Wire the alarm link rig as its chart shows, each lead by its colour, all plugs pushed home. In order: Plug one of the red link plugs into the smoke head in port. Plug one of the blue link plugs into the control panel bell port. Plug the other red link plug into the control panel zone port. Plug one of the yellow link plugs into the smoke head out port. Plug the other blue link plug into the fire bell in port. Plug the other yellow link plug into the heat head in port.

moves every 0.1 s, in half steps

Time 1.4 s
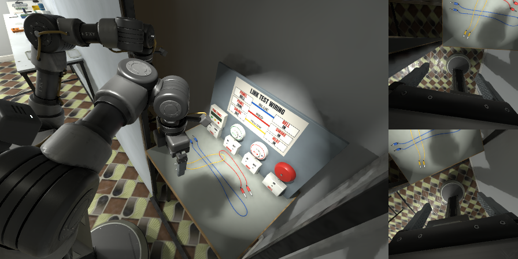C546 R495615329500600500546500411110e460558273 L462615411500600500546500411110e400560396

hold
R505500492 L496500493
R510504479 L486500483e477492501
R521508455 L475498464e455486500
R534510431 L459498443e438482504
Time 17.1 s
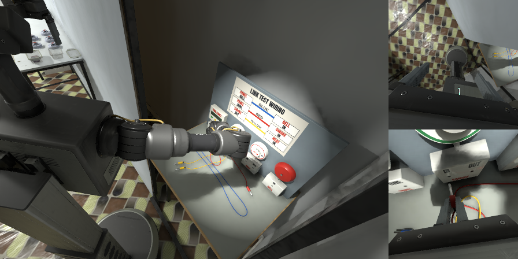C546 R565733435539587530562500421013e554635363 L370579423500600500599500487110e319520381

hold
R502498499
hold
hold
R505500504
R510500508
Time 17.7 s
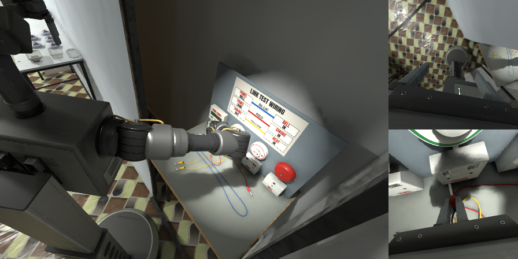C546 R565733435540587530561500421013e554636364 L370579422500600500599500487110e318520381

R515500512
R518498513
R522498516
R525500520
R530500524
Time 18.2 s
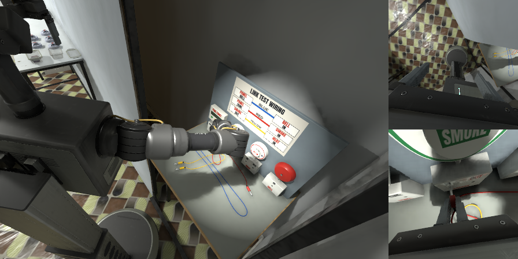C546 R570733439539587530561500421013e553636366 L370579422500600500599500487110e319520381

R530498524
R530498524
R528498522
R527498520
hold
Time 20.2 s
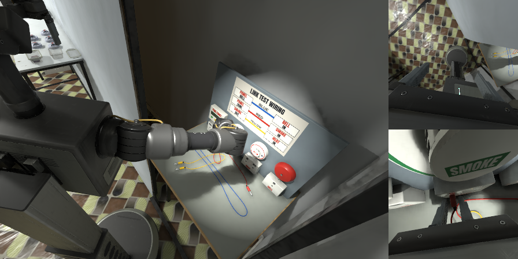C546 R573732442540587530561500421026e552637368 L369579422500600500599500487110e318520381

R483480496500496500500
R463472498500488500500
R439472506500474500500
R414476515500454500500e510480486
R405482523500438500500
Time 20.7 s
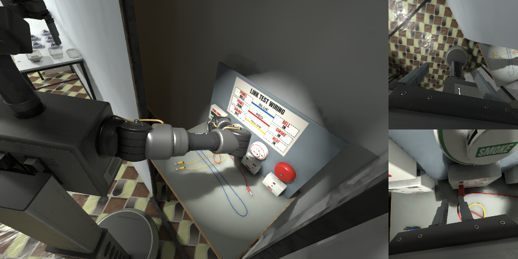C546 R563726442534587537574500432026e554633365 L370579422500600500599500487110e319520381

R403486531500426500500
R408492535500420500500
R412494537500416500500
R414500536501416502500
R412506533501418502500
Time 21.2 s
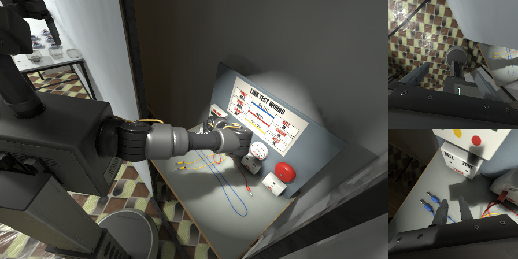C546 R540724451504587550600499492026e555632365 L370579422500600500599500487110e319520381

R415514531501420502500e485504540
R427522528500424500500e480506551
R451528524500436500500e478512547
R476528515500454500500
R494518509500474500500
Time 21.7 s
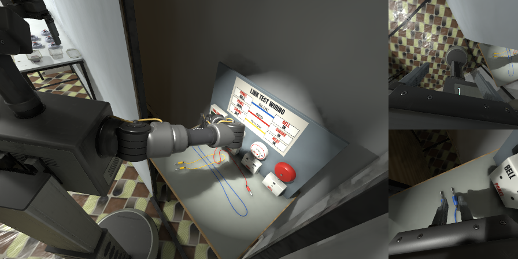C546 R525730457476587544588500548026e550635375 L369579423500600500599500487110e319520381

hold
hold
hold
R500500500
R500504500
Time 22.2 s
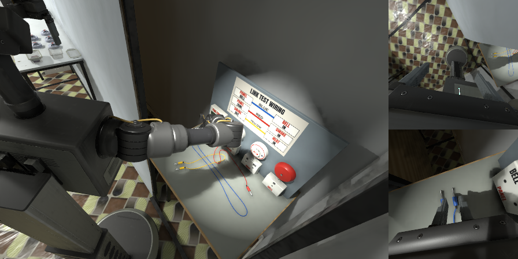C546 R525731457474587543585500552026e550635376 L370579422500600500599500487110e319520381

R500518500
R500536500
R499550498
R499552498
R499542498
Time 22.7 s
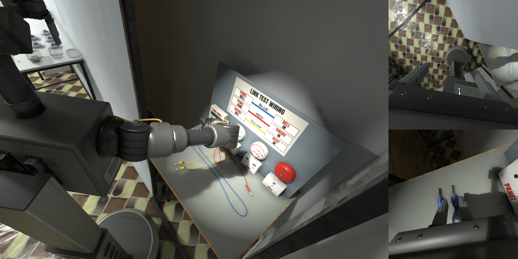C546 R525739457474587543585500552026e547640378 L370579422500600500599500487110e319520381

R500530500
R500516500
hold
hold
R500498500500502500474
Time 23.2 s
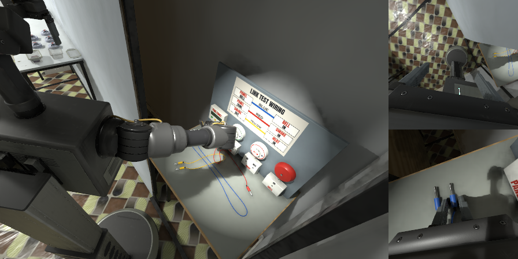C546 R525743457474587543585500552026e545643379 L370579422500600500599500487110e319520381

hold
hold
hold
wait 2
R499490498
R499478498
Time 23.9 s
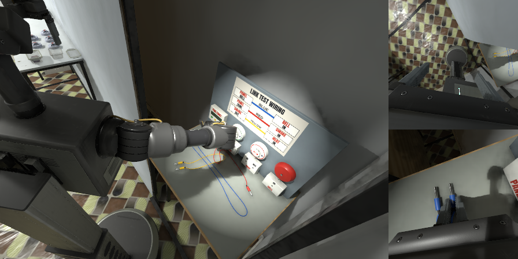C546 R525743457474587543586500551013e546643378 L370579422500600500599500487110e319520381

R500454500500502500500
R499438503500508500500
R504430509500524500500
R504436514500540500500e516470485
R505450516500558500500e511478491
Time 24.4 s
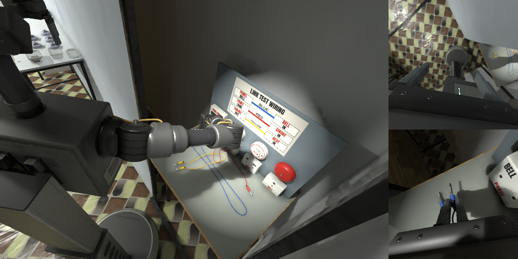C546 R526729458481587546593500538013e550636375 L370579422500600500599500487110e319520381

R506466517500570500500
R510482515500578500500
R510490515500580500500
R510500512500580500500
R511508514500580500500e465520553
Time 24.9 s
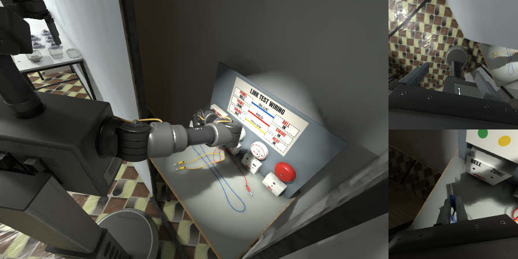C546 R528724462512587549597500476013e548637378 L370579422500600500599500487110e319520381

R516518514500578500500
R519524519500574500500
R528530522499564498500
R537530528499554498500
R539526527500536500500
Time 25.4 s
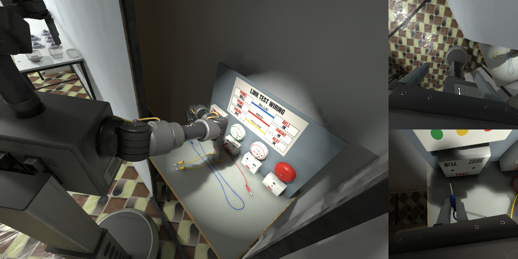C546 R533729466535586536571500430013e536644392 L369579422500600500599500487110e319520381

R530520521500520500500
R518510510500508500500
hold
hold
hold
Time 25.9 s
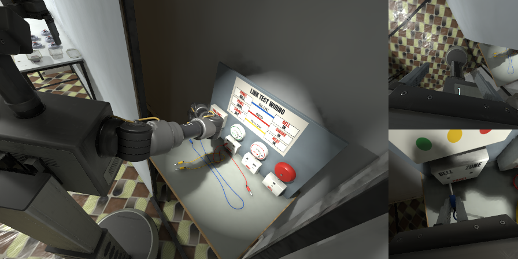C546 R538733470540587531561500421013e533646395 L370579422500600500599500487110e319520381

hold
R505500504
R510498508
R515496512
R518498513
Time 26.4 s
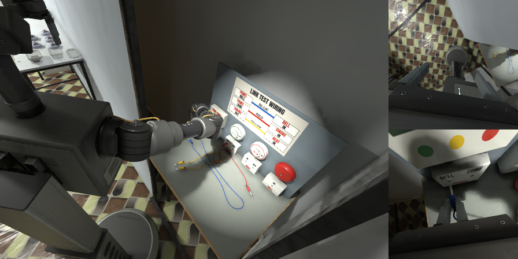C546 R541732471540587530561500421013e532645396 L370579422500600500599500487110e319520381

R522498516
R525498520
R530498524
R530500524
R530500524
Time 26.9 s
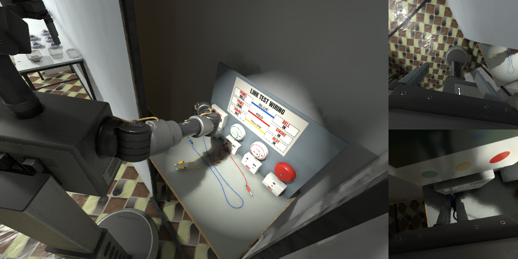C546 R545732475539587530561500421013e530645399 L369579422500600500599500487110e319520381

R530498521
hold
hold
R513498509
hold
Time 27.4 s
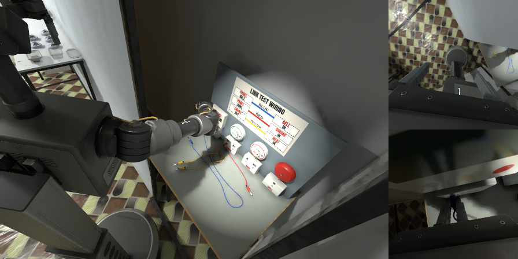C546 R547732477538587530561500421013e529645400 L369579422500600500599500487110e319520381

hold
R505498504
R499496498
R498496497
hold
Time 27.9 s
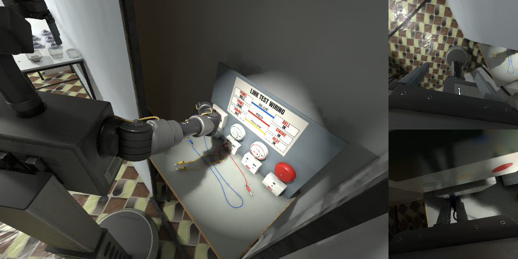C546 R547732477539587530561500421013e530645399 L370579423500600500599500487110e319520381

hold
hold
hold
R497498499500500500514
hold
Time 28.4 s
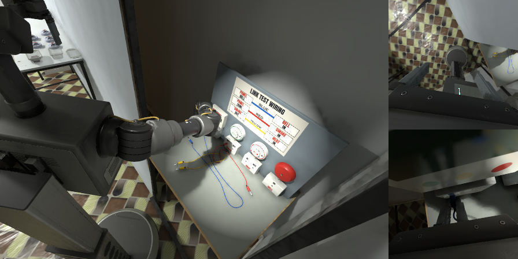C546 R547732477540587531561500421013e530645399 L370579423500600500599500487110e319520381

hold
R499498498
hold
hold
R499496498e502492503
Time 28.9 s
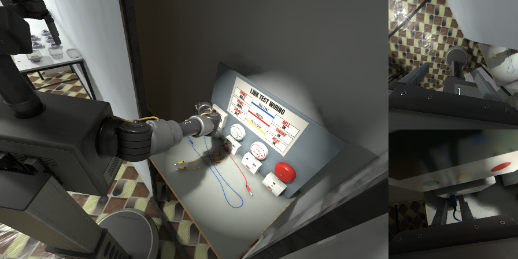C546 R547732476539587531561500421027e530645399 L370579422500600500599500487110e319520381

R494488494
R486478485498496501500
R475474468495486503500
R468476447491470508500
R466486424484450512500
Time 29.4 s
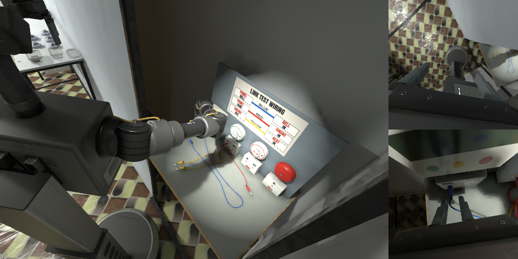C546 R542727469533589532571499429027e536641394 L369579423500600500599500487110e319520381

R475494409478432514500
R494498402472416511500
R515498400469404508500e552454436
R528496403467396507500
R538494404467394504500
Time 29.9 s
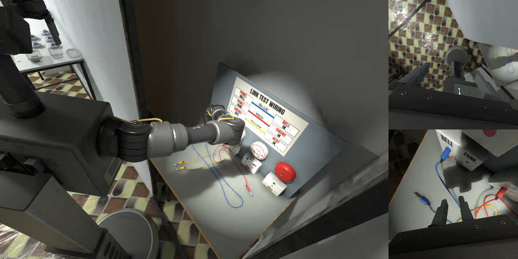C546 R543726446504597522600496498027e550632378 L370579422500600500599500487110e319520381

R544494403471392502500
R548494405479392501500
R548496405488392500500
R550496404493390500500
R550498404497388499500
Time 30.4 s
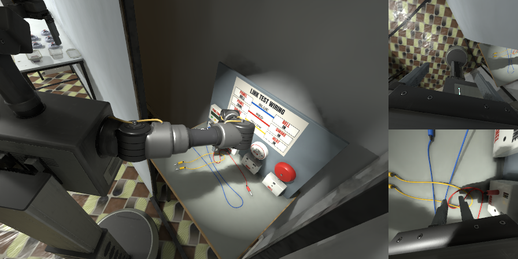C546 R555725422492599506562500578027e556625367 L370579422500600500599500487110e318520381

R551498405499388498500
R551500405500388500500e515472450
R548500405500388500500
R551500405500388500500
R551502405500390500500
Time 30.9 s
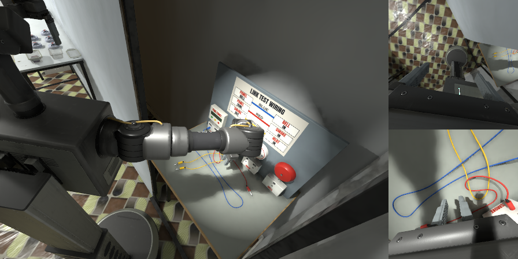C546 R566725401490599499481500598027e559620354 L370579423500600500599500487110e319520381

R553504404496390500500
R552504403492392503500
R552506403485390507500
R550508404479392509500
R553508404472392508500
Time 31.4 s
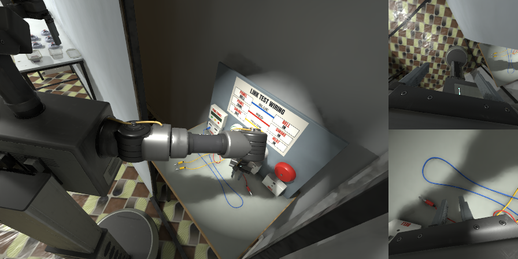C546 R579727378494598482410503544027e560619349 L370579422500600500599500487110e319520381

R556508417471398507500
R563510438473402506500e494508532
R570512472475412502500e491516549
R573512510477428498500e483530570
R564514530481446496500e477538572
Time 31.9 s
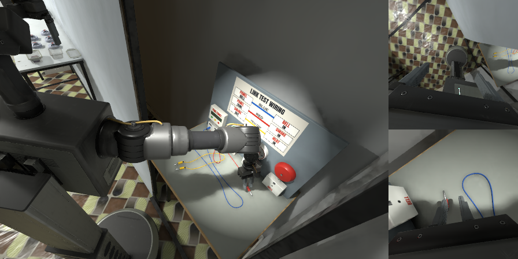C546 R596729366515591462407500464027e558623358 L370579422500600500599500487110e319520381

R548512534487462494500
R530508524492478495500
hold
hold
R500498500502500499500
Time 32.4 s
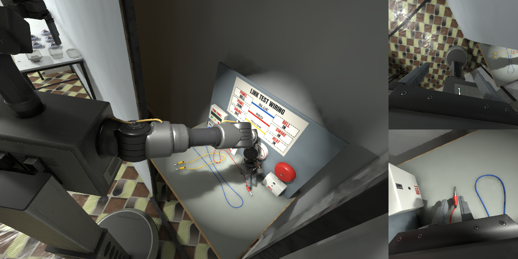C546 R602731370522589460412499452027e555627366 L370579423500600500599500487110e318520381

hold
R501502502
R500518500
R499536498
R499550498
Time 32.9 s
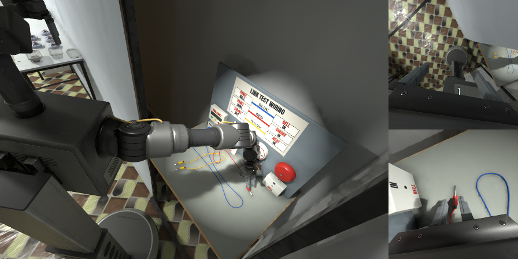C546 R602735370522589460412500452027e554630367 L370579422500600500599500487110e318520381

R499552498500502500500
R500544500
R500530500
R500514500
hold
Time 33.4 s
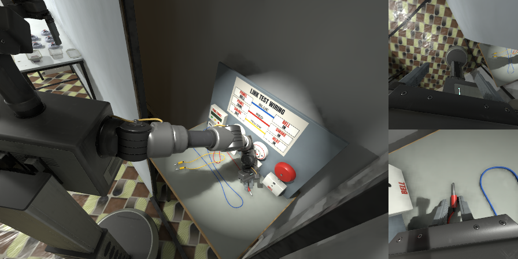C546 R602744370521589460412500453027e550639372 L370579423500600500599500487110e318520381

hold
R500498500500500500473
hold
R500500500
hold
hold
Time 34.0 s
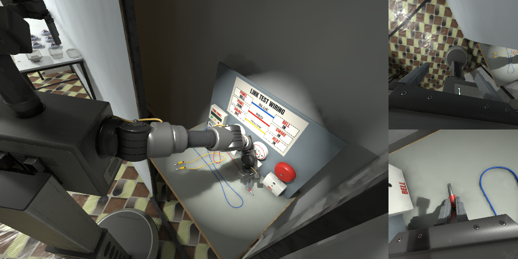C546 R602743370522589460412500453013e550639372 L369579422500600500599500487110e318520381

hold
R499492498
R497478499
R493456500503504501500
R484438501506512501500
R461436506511534502500
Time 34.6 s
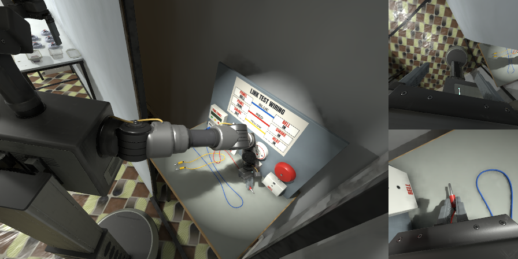C546 R600736370520590461411501455013e554631367 L370579423500600500599500487110e319520381

R436446515518556505500
R420464530524578504500
R415478545529594501500
R417488560530606495500
R423490566529608493500
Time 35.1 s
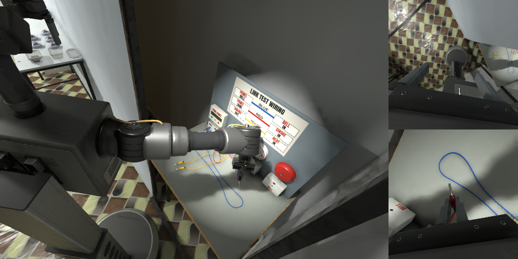C546 R585728377501596472401504510013e559622356 L370579422500600500599500487110e319520381

R427490571526610493500
R429490571522610493500
R432494572516612495500
R435496573509612496500e500502507
R438498573504612500500e497504521
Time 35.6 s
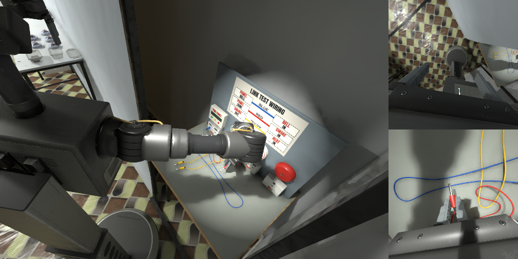C546 R566726395492600496457500590013e560621350 L370579422500600500599500487110e319520381

R440496577501612502500e494508532
R441498576500614500500
R443500574500612500500
R446502575500612500500
R447502577501612502500
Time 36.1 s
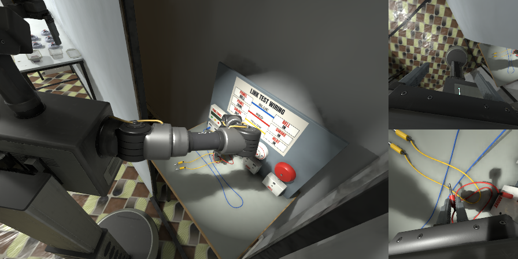C546 R552725414492600505548500588013e558624359 L370579422500600500599500487110e319520381

R448504578503612501500
R450506577506612501500e483520547
R453508578513610501500
R455510581522610500500
R457512582528610499500
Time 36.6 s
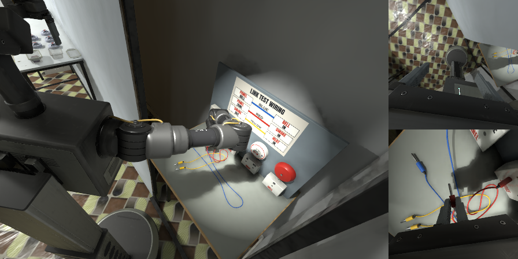C546 R541727432499599515598498522013e554631369 L370579423500600500599500487110e319520381

R465512582529608498500
R484514579528600496500
R505516575526590493500
R536518567522576490500
R554516558519562488500e464522547
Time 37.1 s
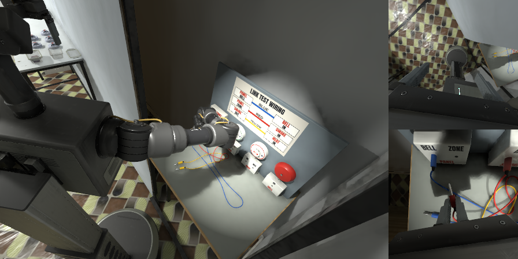C546 R538731453524593529578499437013e545641381 L369579423500600500599500487110e319520381

R555512541512544490500
R542506528509528492500
R525504513504514495500
hold
hold
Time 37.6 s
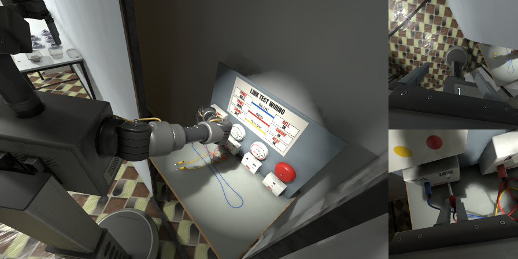C546 R547733459536589528561500421013e541643386 L370579422500600500599500487110e318520381

hold
R504498502
R509498506
R515496512
R519496514
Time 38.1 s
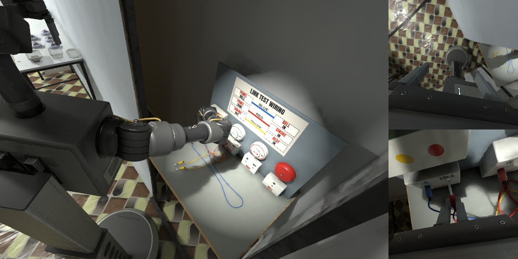C546 R549733460536589528561500421013e541643387 L370579422500600500599500487110e318520381

R522498516
R526500519
R530498524
R531498526
R528500522
